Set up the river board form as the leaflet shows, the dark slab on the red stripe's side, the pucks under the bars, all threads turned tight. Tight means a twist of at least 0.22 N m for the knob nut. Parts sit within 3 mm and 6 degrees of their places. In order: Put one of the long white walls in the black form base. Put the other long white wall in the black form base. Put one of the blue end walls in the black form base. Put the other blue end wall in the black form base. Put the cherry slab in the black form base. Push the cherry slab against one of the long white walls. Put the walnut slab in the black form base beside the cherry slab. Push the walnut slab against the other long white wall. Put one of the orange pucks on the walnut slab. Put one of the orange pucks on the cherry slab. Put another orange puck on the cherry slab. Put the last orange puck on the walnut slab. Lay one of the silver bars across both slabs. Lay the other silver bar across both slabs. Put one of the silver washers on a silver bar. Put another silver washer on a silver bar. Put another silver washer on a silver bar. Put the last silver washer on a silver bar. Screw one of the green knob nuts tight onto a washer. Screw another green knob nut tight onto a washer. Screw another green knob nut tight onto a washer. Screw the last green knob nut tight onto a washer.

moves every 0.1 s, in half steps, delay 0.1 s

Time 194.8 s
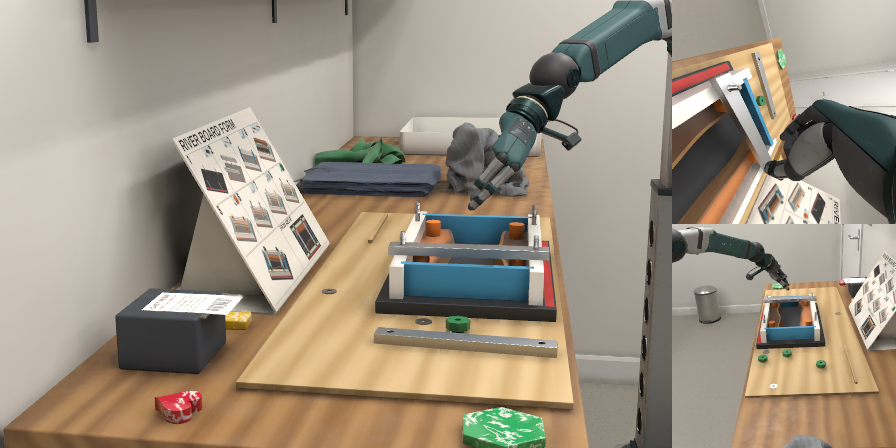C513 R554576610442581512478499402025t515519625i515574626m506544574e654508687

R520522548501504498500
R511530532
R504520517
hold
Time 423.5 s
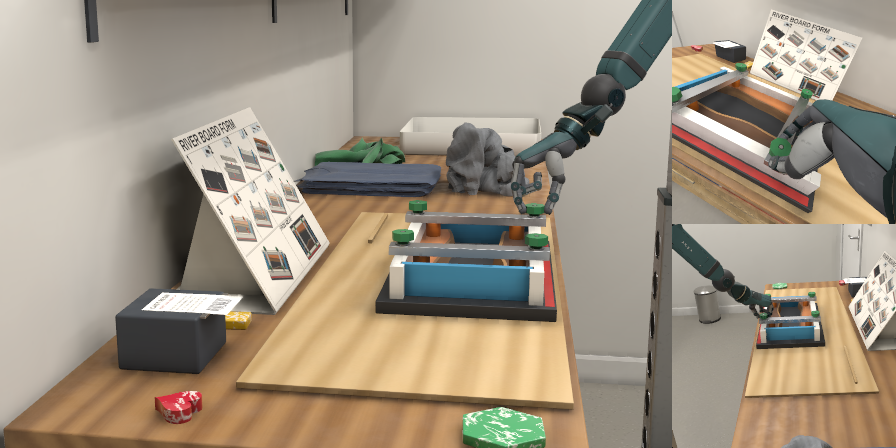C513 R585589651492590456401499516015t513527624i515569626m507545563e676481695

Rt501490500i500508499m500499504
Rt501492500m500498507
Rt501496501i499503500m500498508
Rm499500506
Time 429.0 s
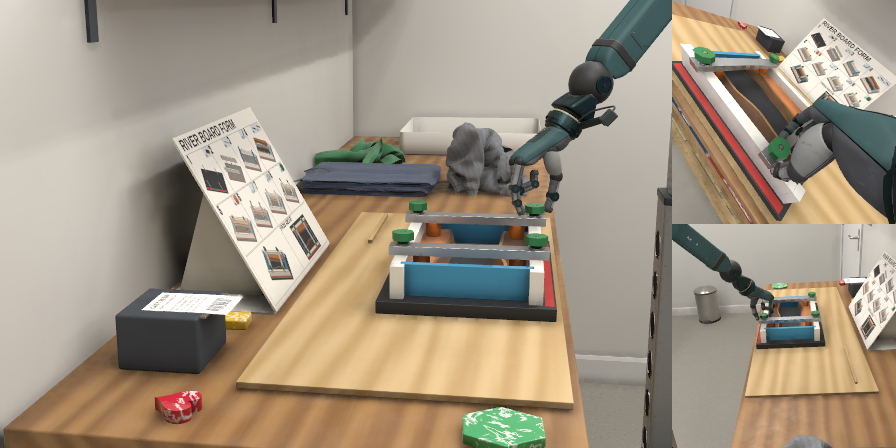C513 R585589651503599483401500484028t508518623i517577626m506544565e675482693

Rt504499500i499499500m500500506
Rt502501500m500501504
R500492500t502501500
R500474500
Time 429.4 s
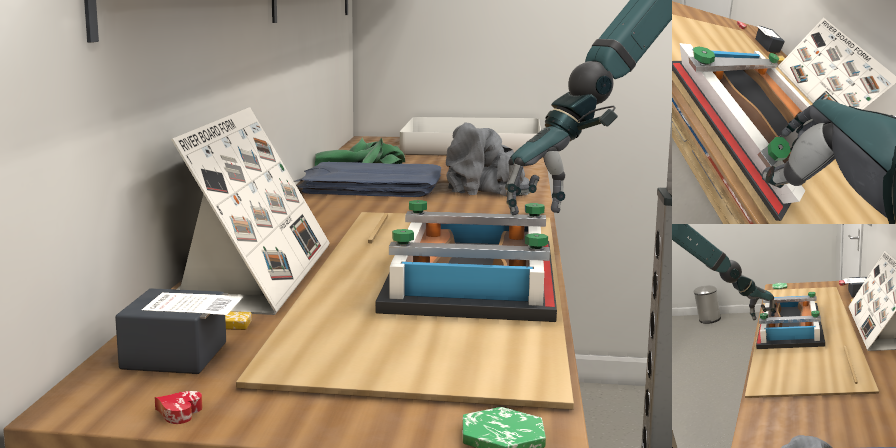C513 R585589651503599483401500484038t514510624i515583625m506543573e675482693

R500450500m500500501
R502426501
R509414505
R524414511
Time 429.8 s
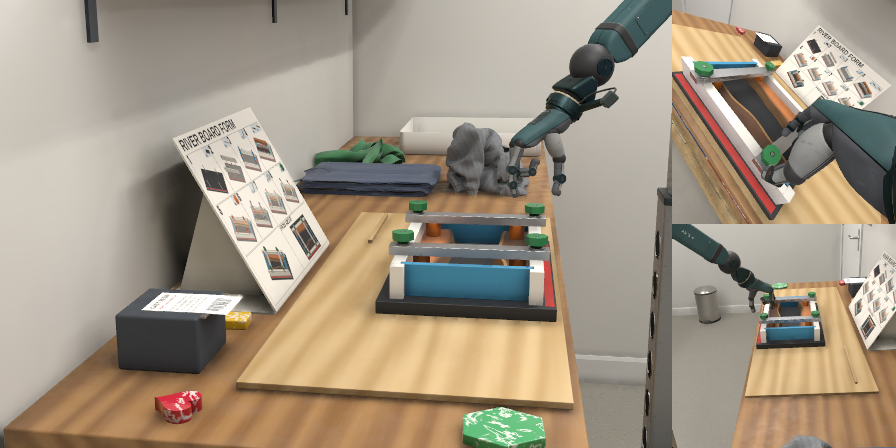C513 R585579651503599483401500484038t515511624i515583625m506544574e681480696

R539424517
R552444522501500498500
R555464525
R551478524
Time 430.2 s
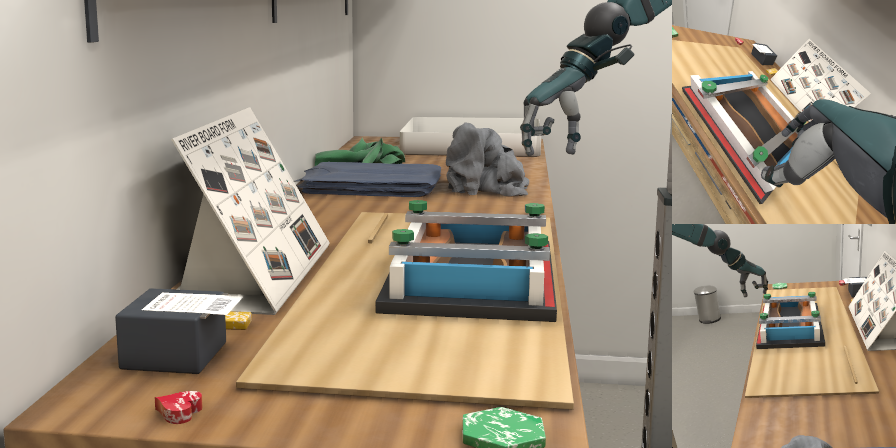C513 R593563655503599483401500484038t515511624i515583625m506544574e695478702

R544486519
R535490515500502500500
R524494511
R513498505
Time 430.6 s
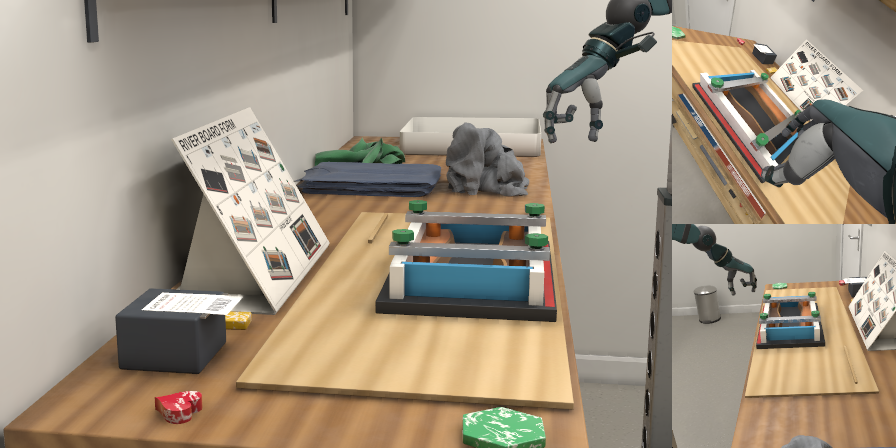C513 R603559659502599483401500485038t515511624i515583625m506544574e707478706

R504500501501500498500
hold
R498500499
hold
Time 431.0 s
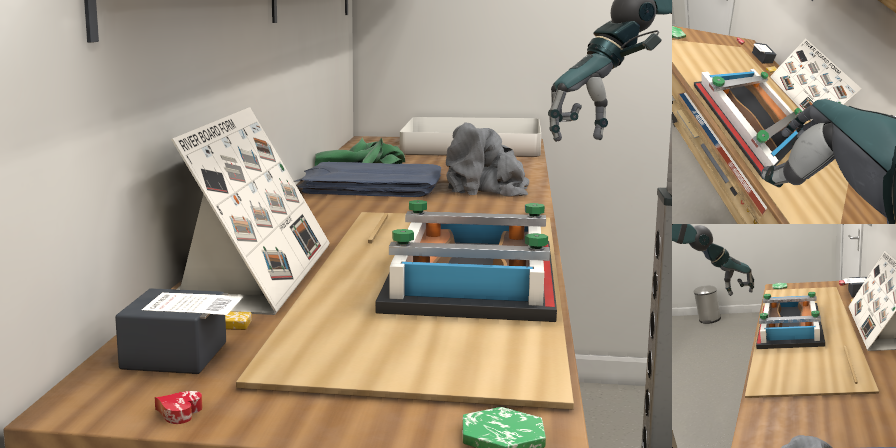C513 R604559660503599483401500485038t515511624i515583625m506544574e709479707

hold
hold
hold
hold
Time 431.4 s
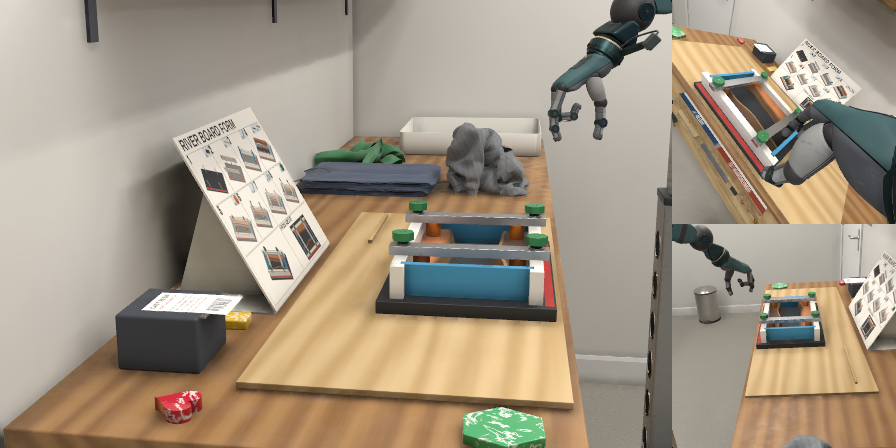C513 R604559660503599483401500485038t515511624i515583625m506544574e708479707

hold
hold
hold
hold
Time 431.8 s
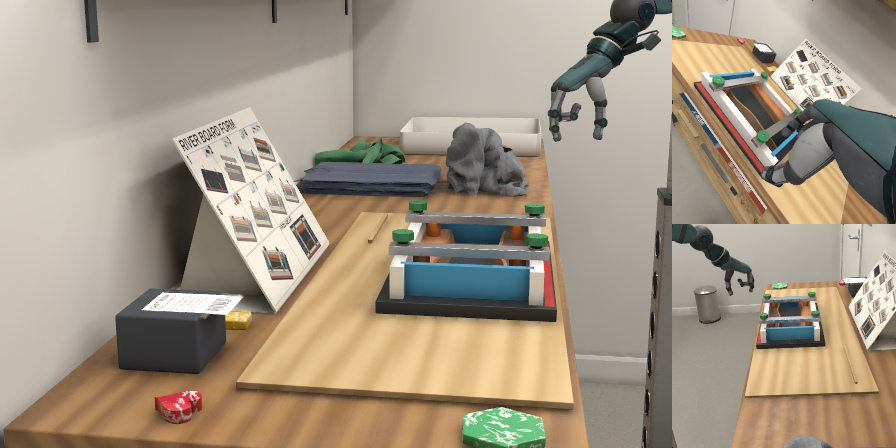C513 R604559660503599483401500485038t515511624i515583625m506544574e708479707

done
